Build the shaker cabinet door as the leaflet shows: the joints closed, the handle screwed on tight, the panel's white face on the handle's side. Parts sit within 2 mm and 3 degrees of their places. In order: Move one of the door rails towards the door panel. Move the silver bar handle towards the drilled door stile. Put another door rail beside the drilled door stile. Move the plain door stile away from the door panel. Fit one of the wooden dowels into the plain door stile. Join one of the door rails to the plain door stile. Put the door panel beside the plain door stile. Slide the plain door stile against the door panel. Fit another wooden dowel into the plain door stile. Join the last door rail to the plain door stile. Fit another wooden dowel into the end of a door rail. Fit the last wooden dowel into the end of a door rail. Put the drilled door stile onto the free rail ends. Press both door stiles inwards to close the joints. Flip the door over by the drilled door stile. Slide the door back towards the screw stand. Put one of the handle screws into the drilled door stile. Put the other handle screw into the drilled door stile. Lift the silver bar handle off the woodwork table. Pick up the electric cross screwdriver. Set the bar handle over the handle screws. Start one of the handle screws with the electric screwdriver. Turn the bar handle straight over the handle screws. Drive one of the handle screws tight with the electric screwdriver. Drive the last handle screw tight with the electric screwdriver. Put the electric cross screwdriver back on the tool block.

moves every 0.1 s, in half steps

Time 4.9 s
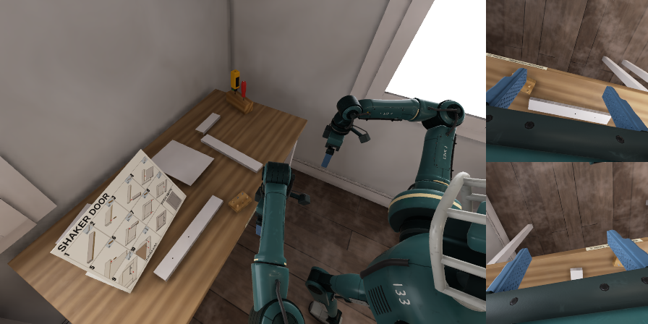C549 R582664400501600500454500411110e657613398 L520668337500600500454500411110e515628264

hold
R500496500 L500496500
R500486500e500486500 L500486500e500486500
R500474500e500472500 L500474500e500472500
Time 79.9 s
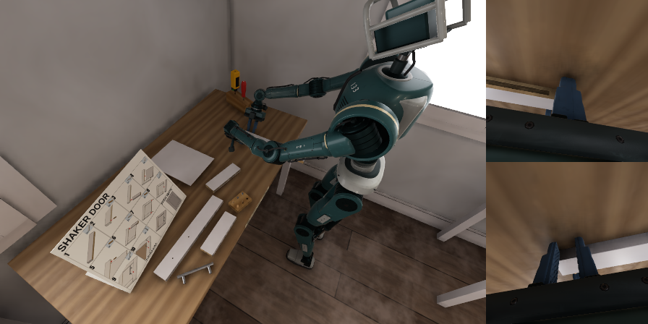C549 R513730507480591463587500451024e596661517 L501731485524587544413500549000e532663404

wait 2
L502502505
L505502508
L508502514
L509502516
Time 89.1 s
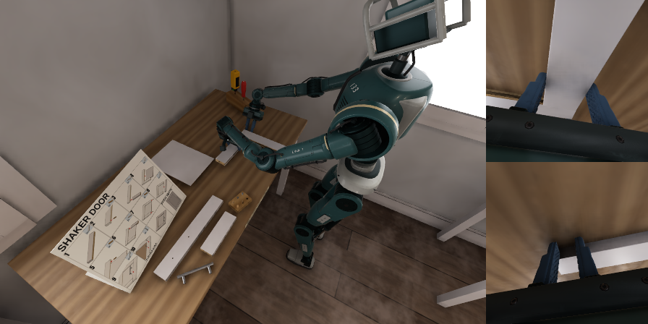C549 R510730509480591463587500451024e593659515 L492722470519594530415500553057e525661391

R500500500 L509516561499492502500
L504508529
L501502509502498501500
hold
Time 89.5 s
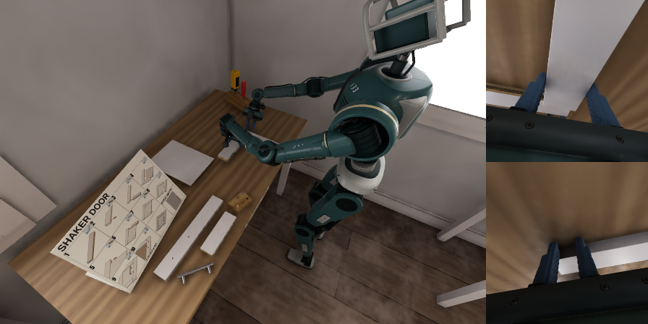C549 R510730509480591463587500451024e593659514 L492723476517594530414499550057e526660399

hold
L500518500498498499500
L501536503
L501534503
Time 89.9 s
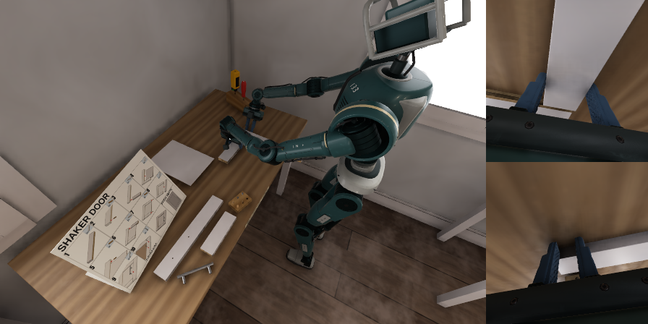C549 R510730509480591463587500451024e593659514 L493728476517594530413500550057e527660401

L499520502
L498512499
L500508500
hold
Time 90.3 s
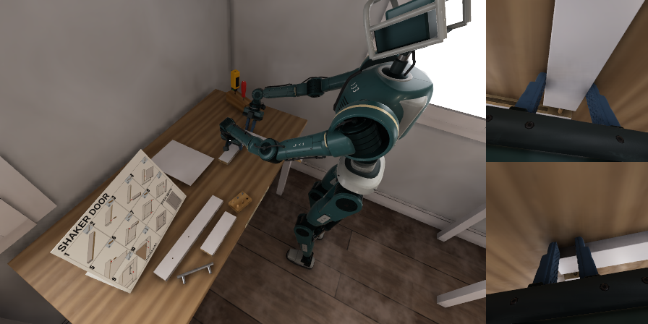C549 R511729509480591464587500451024e593659514 L492730476517594530413500550057e528660403

hold
L502504505
L505502508
L508502512
L508502512
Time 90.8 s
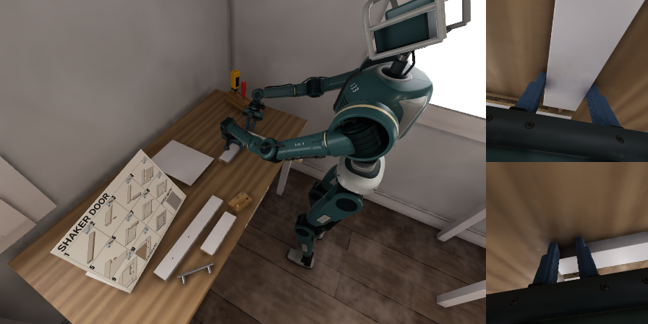C549 R510730509480591463587500451024e592659514 L493730477517594530413500550057e529660404

L508502512
L507502511
L508502514
L507502515
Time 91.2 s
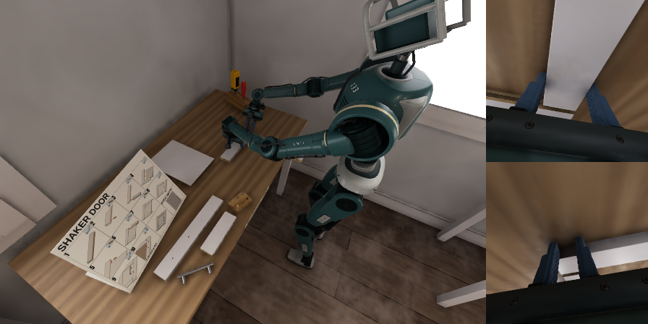C549 R510730509480591463587500451024e592659514 L495730480517594530413500550057e529660406

R497500497 L509502516
R493500489 L510502519
R491500484 L512502519
R489498479 L514502525
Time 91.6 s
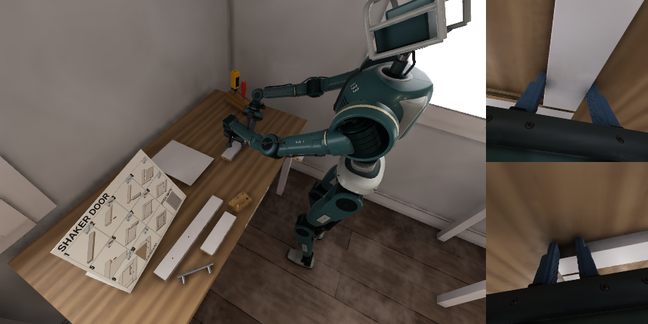C549 R511730509480591465587500450024e592659514 L496730482517594529413500549057e530659408

R486498474 L517502528
R484498468 L520502531
R481496465 L522502534
R480496463 L521502536
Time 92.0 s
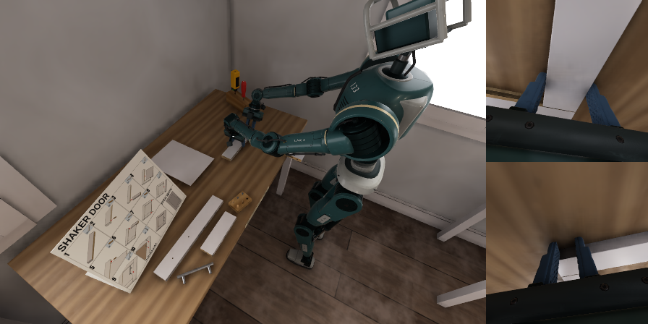C549 R510730509481592466587500450024e591659514 L496730483516595527413500549057e531658410

R479496460 L523502536
R477496457 L526502540
R475496452 L527502542
R474496450 L530500545
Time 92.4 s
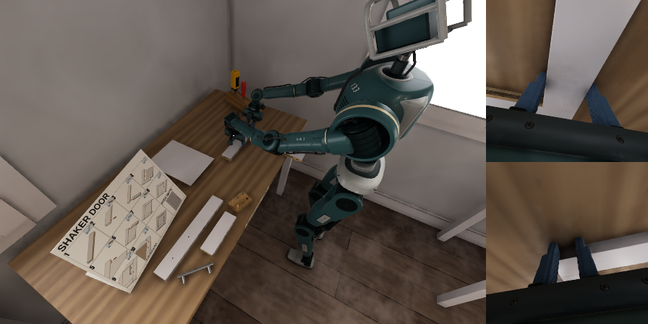C549 R510730509482593468587500450024e591658513 L496730483515596525413500549057e531657411

hold
hold
hold
R484494464 L523500530
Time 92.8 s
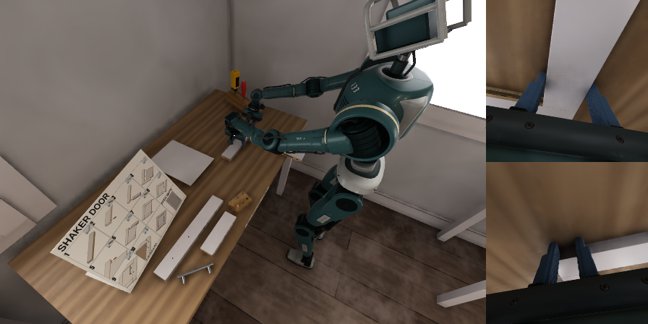C549 R510730509482593468587500450024e590658513 L496730484514596525413500549057e531657412

R489494477 L516500519
R497494490 L510500508
R504492501 L507500498
R506480507 L508500495
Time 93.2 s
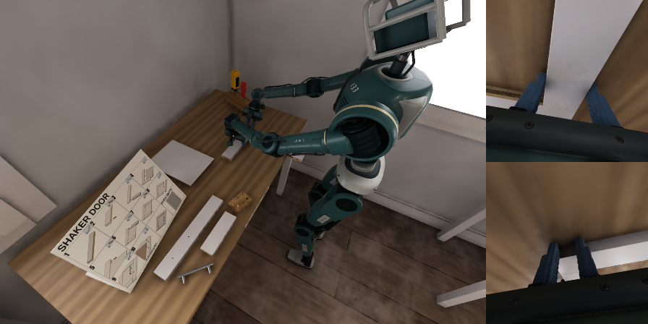C549 R510729509480591465587500451024e592659514 L497730483516595528413500550057e531659409

R504466506e515492527 L512500490
R502456505 L517500489
R503458503 L517500489501500498515
R501466503 L511500493
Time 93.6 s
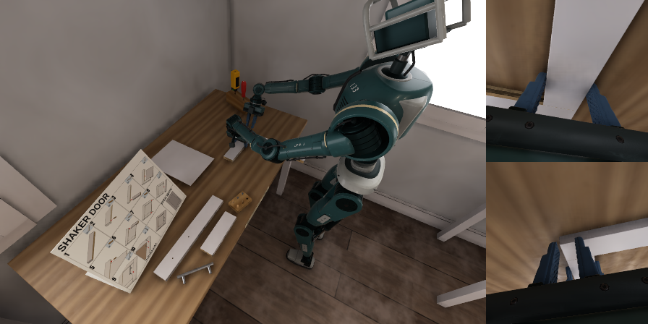C549 R511721510480591464587500451024e596658520 L500730481517594529413500550062e531662404

R501478503 L503500499503500499500
R499490502 L501500503
hold
R500500500
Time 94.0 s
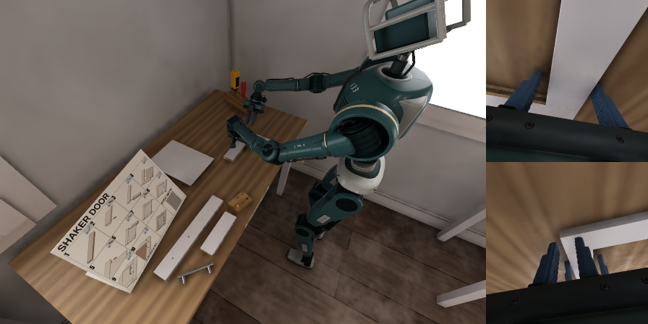C549 R511718510480591463587500451024e596657521 L501730481517594530413500550072e531663403

hold
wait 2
L499474497500500500538
L499446497501496498500
L492430493513478488500e480500450
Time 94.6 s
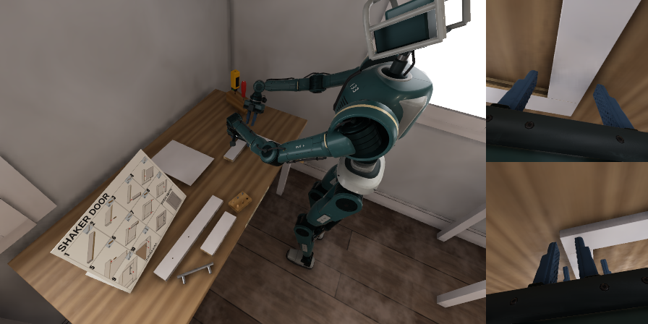C549 R511718510480591463587500451024e596657521 L500725481517594530413500549086e529663401

L488430487527458474500
L482432478533446468500
L479432477537442465500
L475438476539442465500
